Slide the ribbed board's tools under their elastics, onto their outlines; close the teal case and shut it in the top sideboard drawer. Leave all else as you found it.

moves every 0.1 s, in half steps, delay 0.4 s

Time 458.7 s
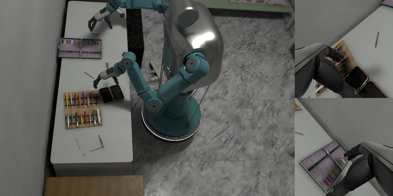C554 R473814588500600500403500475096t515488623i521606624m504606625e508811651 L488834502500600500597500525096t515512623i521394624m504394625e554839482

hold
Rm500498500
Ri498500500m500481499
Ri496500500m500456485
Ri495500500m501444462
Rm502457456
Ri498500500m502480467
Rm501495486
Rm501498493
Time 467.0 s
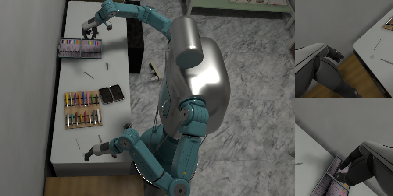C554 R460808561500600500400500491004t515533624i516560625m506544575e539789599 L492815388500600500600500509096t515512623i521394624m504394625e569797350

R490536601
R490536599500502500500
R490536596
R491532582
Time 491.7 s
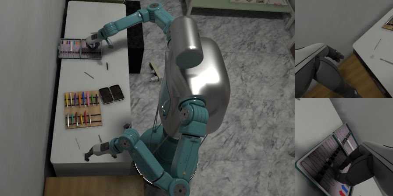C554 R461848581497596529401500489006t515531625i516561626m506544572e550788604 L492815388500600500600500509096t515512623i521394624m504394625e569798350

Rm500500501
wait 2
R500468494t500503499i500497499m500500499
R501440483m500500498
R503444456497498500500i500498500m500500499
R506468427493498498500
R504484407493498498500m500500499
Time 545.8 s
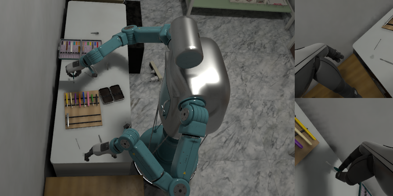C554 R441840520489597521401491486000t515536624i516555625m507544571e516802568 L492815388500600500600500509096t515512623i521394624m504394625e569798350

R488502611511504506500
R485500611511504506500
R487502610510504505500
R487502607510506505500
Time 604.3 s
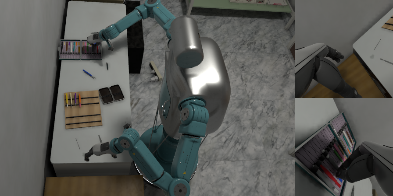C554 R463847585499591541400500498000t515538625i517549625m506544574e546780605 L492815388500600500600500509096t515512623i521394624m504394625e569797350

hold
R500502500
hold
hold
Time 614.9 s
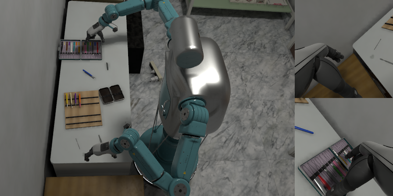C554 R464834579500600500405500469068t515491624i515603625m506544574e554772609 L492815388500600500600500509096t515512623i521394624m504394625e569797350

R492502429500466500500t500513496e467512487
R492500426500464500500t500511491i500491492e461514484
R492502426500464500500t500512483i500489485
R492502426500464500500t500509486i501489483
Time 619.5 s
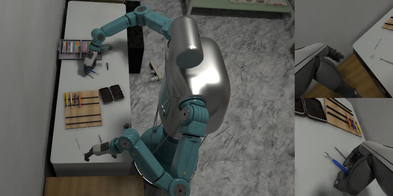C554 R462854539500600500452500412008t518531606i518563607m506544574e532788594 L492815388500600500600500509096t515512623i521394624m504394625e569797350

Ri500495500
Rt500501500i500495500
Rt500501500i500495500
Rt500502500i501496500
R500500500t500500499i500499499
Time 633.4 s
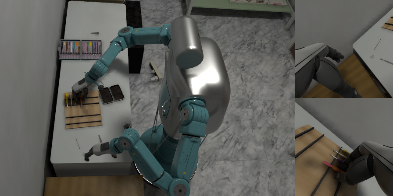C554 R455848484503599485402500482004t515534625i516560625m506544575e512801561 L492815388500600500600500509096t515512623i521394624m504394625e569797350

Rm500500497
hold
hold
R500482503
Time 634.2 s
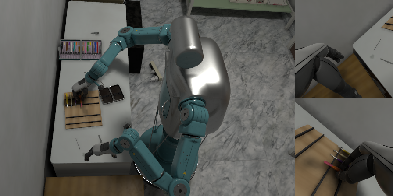C554 R455848484503599485402500482000t515537625i516557625m506544572e512801561 L492815388500600500600500509096t515512623i521394624m504394625e569797350

R482496595517504501500
R481498604520504501500
R481500607520504501500
R481500607520504501500e521474546
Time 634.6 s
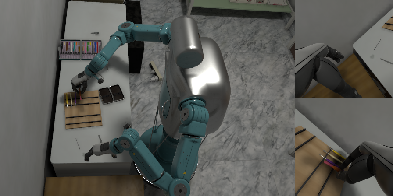C554 R454840492502599489401500483000t515537625i516557625m506544572e512796565 L492815388500600500600500509096t515512623i521394624m504394625e569797350

R481500607520504501500e521474543
R480500605518504502500e522480539
R480502605518504502500e522484536
R480500608521504502500e521484532
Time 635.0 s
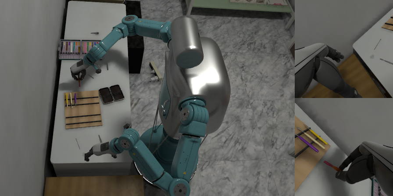C554 R449840515501600503401501486000t515537625i516557625m506544572e516792576 L492815388500600500600500509096t515512623i521394624m504394625e569797350

R480500605521504502500e520484528
R480500605518504502500
R481502607518504502500
R481502607518504502500
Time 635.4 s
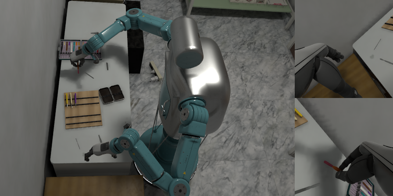C554 R445840539499599517401501489000t515537625i516557625m506544572e520787584 L492815388500600500600500509096t515512623i521394624m504394625e569798350

R481500604518504502500
R483500591518504502500
R487504574515504502500
R492516545511502501500
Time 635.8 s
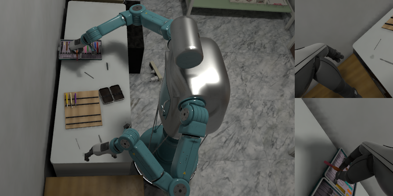C554 R440840562498595531400501492000t515537625i516557625m506544572e525784590 L492815388500600500600500509096t515512623i521394624m504394625e569798350

R496530517
R499534499
R499526496e497504494
R500514500
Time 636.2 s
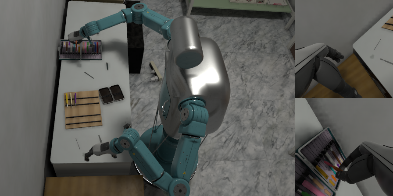C554 R437840581498591542400500495000t515537625i516557625m506544572e527783592 L492815388500600500600500509096t515512623i521394624m504394625e569798350

R500504500
hold
hold
R499498499499496501500
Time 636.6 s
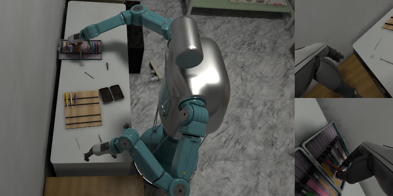C554 R436846582499590543400501495000t515537625i516557625m506544572e526785591 L492815388500600500600500509096t515512623i521394624m504394625e569797350

R499498499
R500500497500496500500
R500500492
R502500487
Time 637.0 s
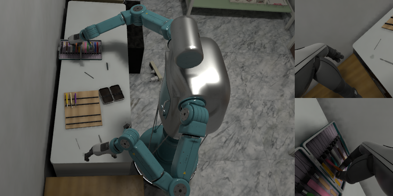C554 R436846581498590543400500495000t515537625i516557625m506544572e526785591 L492815388500600500600500509096t515512623i521394624m504394625e569797350

R502500485
R501502486
R501502486
hold
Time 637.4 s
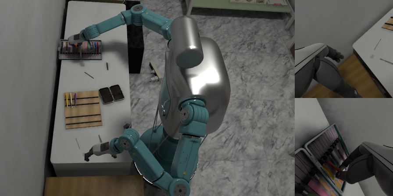C554 R436846580497590543400500492000t515537625i516557625m506544572e526785591 L492815388500600500600500509096t515512623i521394624m504394625e569797350

hold
hold
Rt500501500i500499500
Rt499500500i500499500
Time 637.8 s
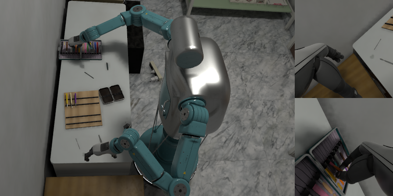C554 R436847577497590543400500492000t515537625i516557625m506544572e526786591 L492815388500600500600500509096t515512623i521394624m504394625e569797350

Rt500499500i500501500
Rt500498500i500502500
Rt501497500i500503500
Rt500497500i499504500
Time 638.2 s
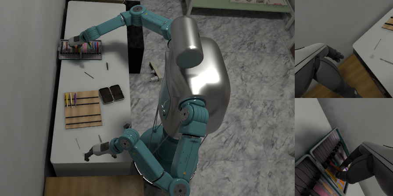C554 R436847577497590543400500492000t515537625i516558626m506544572e526786590 L492815388500600500600500509096t515512623i521394624m504394625e569797350

Rt500496500i499502500m500500501
Rt500498500m500500502
Ri500501500
Rm500500502
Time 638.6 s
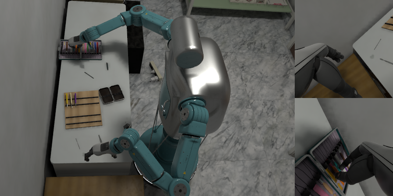C554 R436847577497590543400500492002t515534625i516560626m506544572e526786590 L492815388500600500600500509096t515512623i521394624m504394625e569797350

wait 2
R501468489t500501500i500499500
R504442472
R507450445494500500500
R508476420487498498500
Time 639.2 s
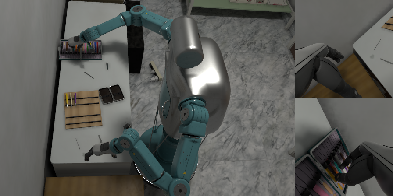C554 R436847577497590543400500492006t515532625i516562626m506544574e526786590 L492815388500600500600500509096t515512623i521394624m504394625e569797350

R510492401485496498500e480502481
R512498394485496498500e474502475
R512498392485496498500
R512498392485496498500
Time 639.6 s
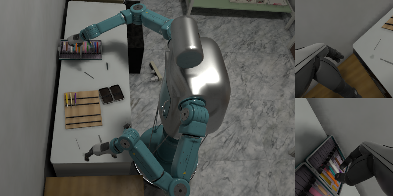C554 R437838571497591541400500492005t515533625i516561626m506544574e525783591 L492815388500600500600500509096t515512623i521394624m504394625e569797350

R513498393485496498500
R513498393485496498500
R513500393485496498500
R512500392485496498500e472510452
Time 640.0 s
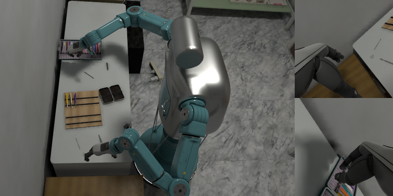C554 R440837548497595530401500489005t515533625i516561626m506544574e520785585 L492815388500600500600500509096t515512623i521394624m504394625e569798350

R512498392485494498500
R512496392485494498500
R513500393485496498500
R513500396485496498500
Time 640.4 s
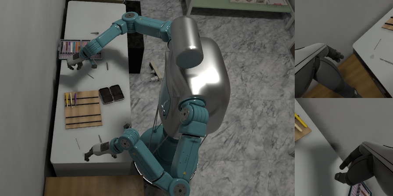C554 R443837524498598519401500486005t515533625i516561626m506544574e514788576 L492815388500600500600500509096t515512623i521394624m504394625e569797350

R511498408486496499500e482508448
R507498428489498499500e486502458
R503500459
hold
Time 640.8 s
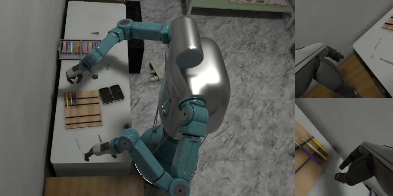C554 R446837500499600508402500482005t515533625i516561626m506544574e509791564 L492815388500600500600500509096t515512623i521394624m504394625e569797350

R500500500
hold
R500502500497500500500
R501518499487500498500
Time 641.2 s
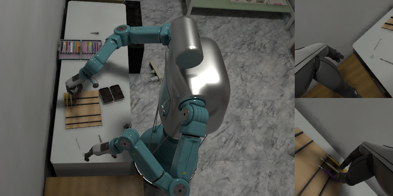C554 R448836484500600501402500481005t515533625i516561626m506544574e506792555 L492815388500600500600500509096t515512623i521394624m504394625e569798350

R503534497480500496500
R503536497480502496500
R503530497483502496500
R503524497
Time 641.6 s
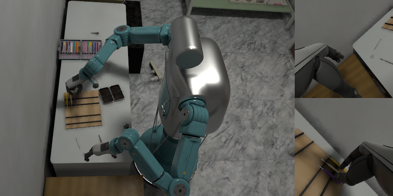C554 R448837484500600498402500481005t515533625i516561626m506544574e506793555 L492815388500600500600500509096t515512623i521394624m504394625e569798350

R504520499497500500500
R506512497
R507506496
R507502496
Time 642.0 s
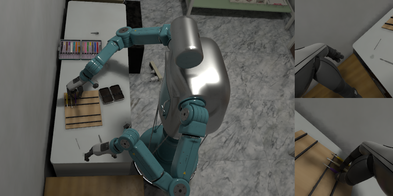C554 R449843483503599486402500482005t515533625i516561626m506544574e510798558 L492815388500600500600500509096t515512623i521394624m504394625e569798350

hold
R500500500
R496502501
R494506503
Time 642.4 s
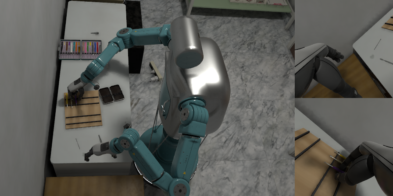C554 R450846482503599485402500482005t515533625i516561626m506544574e511800558 L492815388500600500600500509096t515512623i521394624m504394625e569798350

R494506503
R499506501
hold
hold
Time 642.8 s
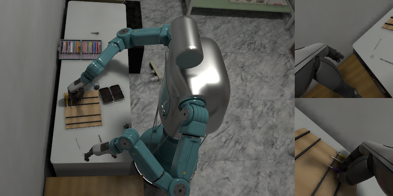C554 R450847482503599485402500482005t515533625i516561626m506544574e511800558 L492815388500600500600500509096t515512623i521394624m504394625e569798350

hold
Rt500506500i501495500
hold
Rt500506500i501494500
Rt500506500i500494500
Rt500503499i500497499m500500499
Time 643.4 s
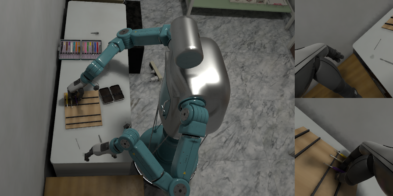C554 R450848483503599485402500482005t515533625i516561626m506544574e511800558 L492815388500600500600500509096t515512623i521394624m504394625e569798350

Ri500498498m500500498
hold
Rm500500498
hold
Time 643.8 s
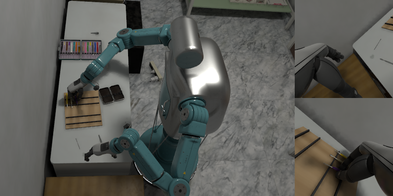C554 R450848483503599485402500482000t515538625i516557626m506544574e511800558 L492815388500600500600500509096t515512623i521394624m504394625e569798350

R499486501
R498462507
R493454522503502500500
R490468545508502500500
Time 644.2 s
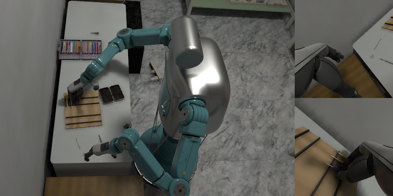C554 R450848483503599485402500482000t515538625i516557625m506544572e511800558 L492815388500600500600500509096t515512623i521394624m504394625e569798350

R483484570513504499500e503474536
R478494591517506501500e508474544
R476498604518506502500e512478546
R477500605520506501500
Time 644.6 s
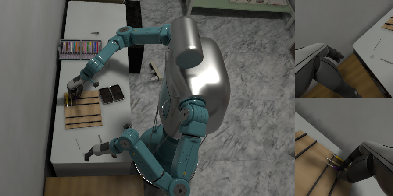C554 R449842485503599486402500482000t515538625i516557625m506544572e510798559 L492815388500600500600500509096t515512623i521394624m504394625e569798350

R474500605520508501500
R474500605520508501500
R475500606520508501500
R475500606520506501500
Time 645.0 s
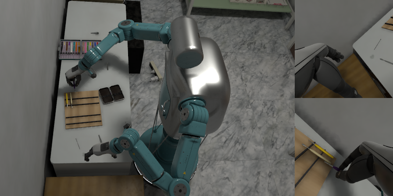C554 R444839504501600497401501486000t515538625i516557625m506544572e512793568 L492815388500600500600500509096t515512623i521394624m504394625e569797350

R474500605520506501500e512480527
R474500605521506502500e510480523
R474500605521508502500e509486519
R475502606520508501500e508490515
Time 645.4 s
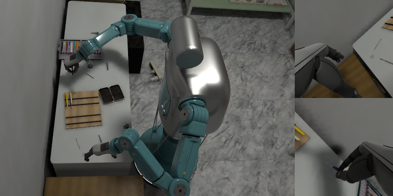C554 R439839527501599511400502492000t515538625i516557625m506544572e515789576 L492815388500600500600500509096t515512623i521394624m504394625e569797350

R474502608518506502500
R474500605518506502500
R477500597518506502500
R480502578517506501500
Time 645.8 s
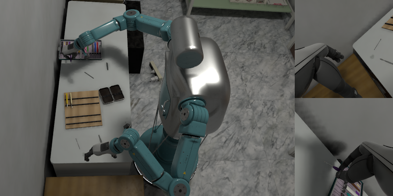C554 R433839551501597526400501497000t515538625i516557625m506544572e517786581 L492815388500600500600500509096t515512623i521394624m504394625e569797350

R486512550513504502500
R493528520
R499534501
R500528497
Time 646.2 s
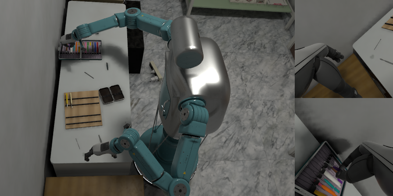C554 R427839574501592539400501502000t515538625i516557625m506544572e518785583 L492815388500600500600500509096t515512623i521394624m504394625e569798350

R501518499
R501508499
hold
hold
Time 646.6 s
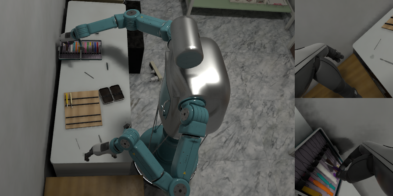C554 R425843580501590544400500504000t515538625i516557625m506544572e517787581 L492815388500600500600500509096t515512623i521394624m504394625e569798350

hold
R500500500500494500500
R499498499500488500500
R500498494500490500500
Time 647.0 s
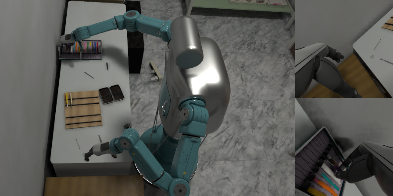C554 R425846580501590544400500504000t515538625i516557625m506544572e517788580 L492815388500600500600500509096t515512623i521394624m504394625e569798350

R500500492
R502502487
R502502485
R501500486
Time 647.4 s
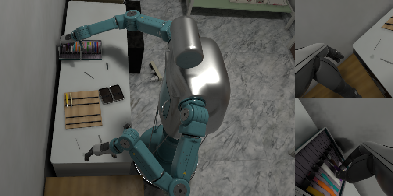C554 R425846580499590544400500498000t515538625i516557625m506544572e518788581 L492815388500600500600500509096t515512623i521394624m504394625e569798350

R501500489
R502500493
hold
hold
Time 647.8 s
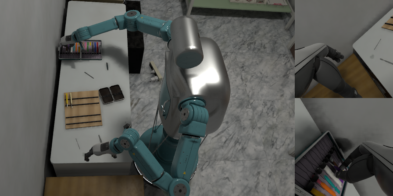C554 R426846577498590544400499497000t515538625i516557625m506544572e518788581 L492815388500600500600500509096t515512623i521394624m504394625e569798350

hold
Rt500501500i500499500
Rt501500500i500499500
Rt500499500i500501500
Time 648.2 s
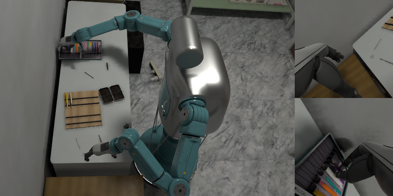C554 R426846576498590544400500497000t515538625i516557625m506544572e518788581 L492815388500600500600500509096t515512623i521394624m504394625e569798350

Rt500498500i500502500
Rt500497500i500503500
Rt500497500i500503500
Rt500496500m500500501
Rm500500502
